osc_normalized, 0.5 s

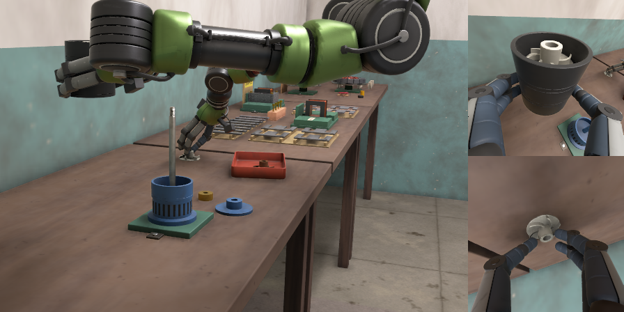R 666 -331 30, 51 9 -86, 20 96 22, 27, tips 0 -22 145, 12 22 147, -12 22 147. L 596 291 264, 80 -50 -34, -53 -85 0, 69, tips 0 43 145, 12 -43 146, -12 -43 146. Base. Camera 136 1079 357, 27 -94 -23, -96 -28 2

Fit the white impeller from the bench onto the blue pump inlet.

[0.002, 0.003, -0.007, 0.000, 0.000, 0.000, 0.77, 0.000, 0.056, -0.006, 0.000, -0.011, -0.004, 0.000, -0.056, 0.000, 0.000, 0.000, 0.000, 0.000, 0.000, 0.000, 0.14, 0.000, 0.000, 0.000, 0.000, 0.000, 0.000, 0.000, 0.000, 0.000, 0.000, 0.000, 0.000]
